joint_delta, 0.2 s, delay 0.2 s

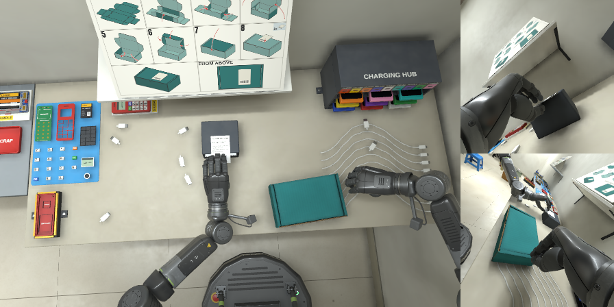R joints 50 57 -49 84 112 -68 -65, 477 -268 937, 4 20 -98, 23 95 21, 0, tips 14 39 124, 21 48 125, 4 49 124, -13 51 121, -28 53 109. L joints 33 28 -66 84 -73 -55 114, 596 122 899, 90 -1 -43, -43 1 -90, 9, tips 15 -33 124, 21 -57 126, 4 -59 126, -13 -57 122, -28 -60 109. Torso joints 336. Base. Camera 373 105 1984, 22 -1 -98, -5 -100 0

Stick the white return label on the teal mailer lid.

Rt501504498i500501500m500500499r500500500l500500500 L500500500500500500500491t499494500i500506500m500508500r500506500l500508500 B500500500
